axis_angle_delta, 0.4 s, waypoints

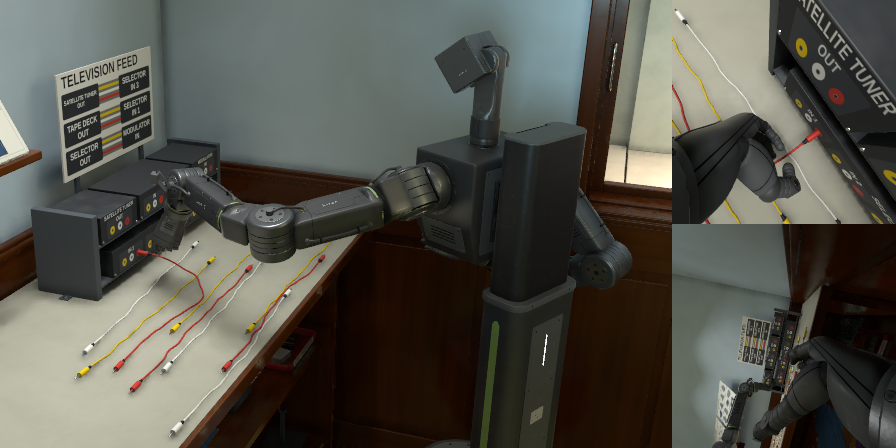R 244 -115 63, 2 86 50, 98 8 -18, 81, tips 13 -11 103, 18 89 104, 4 90 105, -10 90 102, -23 87 86. L 569 500 100, 67 -45 -59, 17 -68 71, 10, tips 14 -23 90, 14 -56 92, 5 -36 62, -8 -33 55, -18 -33 50. Base. Camera -1117 1527 892, 68 -64 -36, -67 -74 3

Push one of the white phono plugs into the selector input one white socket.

right position: 0.0 0.0 0.0; rotation: 0.97 -0.21 -0.08 0.1; thumb: 0.0 0.0 0.0; index: 0.0 0.0 0.0; middle: -0.1 0.0 0.0; ring: 0.0 0.0 0.0; little: 0.0 0.1 0.0
left position: 3.6 -5.6 0.2; rotation: 0.60 0.03 -0.80 29.4; gripper: 1.0; thumb: 0.0 0.0 0.0; index: 0.0 0.0 0.0; middle: 0.0 0.0 0.0; ring: 0.0 0.0 0.1; little: 0.0 0.0 0.0
base: 0.0 0.0 0.0
